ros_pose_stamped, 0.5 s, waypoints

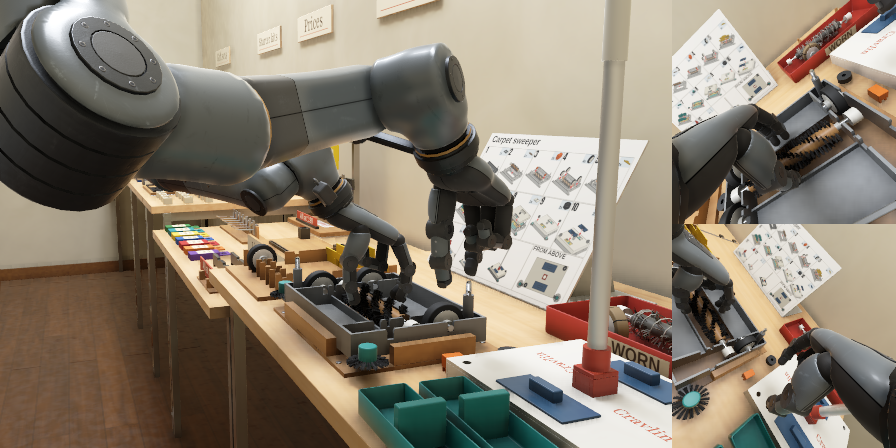R 476 -197 958, -1 0 -100, 91 42 -1, 32, tips 17 12 124, 26 77 125, 6 44 75, -13 41 66. L 468 20 877, 0 -3 -100, -100 0 0, 51, tips 16 -13 123, 27 -80 125, 6 -81 124, -13 -41 60. Base. Camera 84 -846 1130, 34 92 -16, 94 -35 0
right_pose: {position: {x: 0.4759, y: -0.1972, z: 0.9584}, orientation: {x: -0.537, y: -0.844, z: 0.004, w: 0.002}}
right_gripper: {position: 0.0317}
right_thumb: {thumb_x: 0.0170, thumb_y: 0.0124, thumb_z: 0.1239}
right_index: {index_x: 0.0263, index_y: 0.0772, index_z: 0.1251}
right_middle: {middle_x: 0.0056, middle_y: 0.0439, middle_z: 0.0750}
right_ring: {ring_x: -0.0131, ring_y: 0.0405, ring_z: 0.0664}
left_pose: {position: {x: 0.4681, y: 0.0203, z: 0.8765}, orientation: {x: 0.705, y: -0.709, z: 0.011, w: 0.009}}
left_gripper: {position: 0.0507}
left_thumb: {thumb_x: 0.0162, thumb_y: -0.0131, thumb_z: 0.1234}
left_index: {index_x: 0.0266, index_y: -0.0801, index_z: 0.1247}
left_middle: {middle_x: 0.0056, middle_y: -0.0806, middle_z: 0.1243}
left_ring: {ring_x: -0.0133, ring_y: -0.0409, ring_z: 0.0605}
base: {forward: 0.0000, left: 0.0000, turn_left: 0.000}

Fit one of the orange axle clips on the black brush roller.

right_pose: {position: {x: 0.4844, y: -0.1761, z: 0.9406}, orientation: {x: -0.710, y: -0.704, z: 0.001, w: -0.001}}
right_gripper: {position: 0.0233}
right_thumb: {thumb_x: 0.0169, thumb_y: 0.0186, thumb_z: 0.1239}
right_index: {index_x: 0.0260, index_y: 0.0718, index_z: 0.1250}
right_middle: {middle_x: 0.0056, middle_y: 0.0437, middle_z: 0.0752}
right_ring: {ring_x: -0.0131, ring_y: 0.0405, ring_z: 0.0674}
left_pose: {position: {x: 0.4671, y: 0.0433, z: 0.9451}, orientation: {x: 0.684, y: -0.730, z: 0.009, w: 0.008}}
left_gripper: {position: 0.0526}
left_thumb: {thumb_x: 0.0163, thumb_y: -0.0120, thumb_z: 0.1234}
left_index: {index_x: 0.0271, index_y: -0.0808, index_z: 0.1247}
left_middle: {middle_x: 0.0056, middle_y: -0.0813, middle_z: 0.1242}
left_ring: {ring_x: -0.0132, ring_y: -0.0403, ring_z: 0.0668}
